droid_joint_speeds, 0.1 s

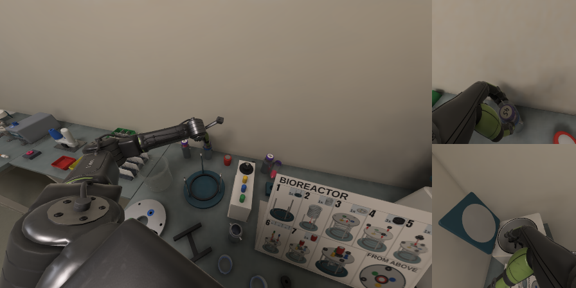R joints 25 95 30 140 -104 104 -36, 352 -377 1313, 85 21 -49, 16 -98 -15, 96, tips 15 -12 123, 21 106 124, 4 106 125, -13 107 122, -28 104 102. L joints 49 58 -57 101 32 -76 97, 547 355 916, 21 -18 -96, -64 -77 0, 37, tips 16 -20 124, 23 -72 125, 6 -71 125, -10 -43 56, -22 -42 51. Torso joints 459. Base. Head 30 44. Camera 92 40 1432, 63 36 -69, 50 -87 0

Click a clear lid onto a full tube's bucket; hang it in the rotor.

[-0.01, 0.01, 0.00, 0.00, 0.00, -0.01, 0.01, 0.00, 0.000, 0.000, 0.000, 0.000, 0.000, 0.000, 0.000, 0.000, 0.000, 0.000, 0.000, 0.000, 0.000, 0.000, 0.000, -0.05, -0.03, -0.02, -0.04, -0.05, 0.05, 0.03, 0.78, 0.005, -0.025, -0.010, 0.000, 0.010, -0.005, 0.000, 0.015, -0.005, 0.000, 0.000, 0.000, 0.000, 0.000, 0.000, 0.000, 0.000, 0.000, 0.00, 0.00, 0.00]
